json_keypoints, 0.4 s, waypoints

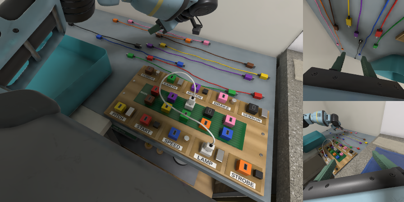R 413 -353 1101, 59 70 -40, 77 -64 1, 110. L 673 270 980, 22 74 -64, -97 12 -20, 48. Base. Head 28 55. Camera 193 34 1252, 51 27 -82, 47 -88 0
{"right": {"points": [342.5, -437.6, 1148.9, 363.1, -311.8, 1100.1, 463.0, -395.0, 1101.1]}, "left": {"points": [646.6, 181.8, 1056.3, 640.1, 274.6, 973.2, 706.0, 266.4, 986.4]}, "base": [0.0, 0.0, 0.000], "head": [0.489, 0.961]}

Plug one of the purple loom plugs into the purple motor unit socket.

{"right": {"points": [342.8, -437.5, 1148.7, 363.3, -311.7, 1100.0, 463.3, -394.8, 1101.0]}, "left": {"points": [676.3, 195.5, 990.5, 664.6, 298.2, 920.7, 730.8, 283.7, 921.1]}, "base": [-0.2, -0.1, 0.000]}
